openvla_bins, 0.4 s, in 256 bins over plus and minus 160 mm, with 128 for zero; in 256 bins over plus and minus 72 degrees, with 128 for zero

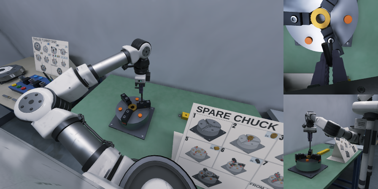R -3 -23 537, 0 72 70, 9 -70 71, 8. Base. Camera 613, 0 -72 -70

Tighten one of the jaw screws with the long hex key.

130 127 129 127 191 189 0 128 128 128
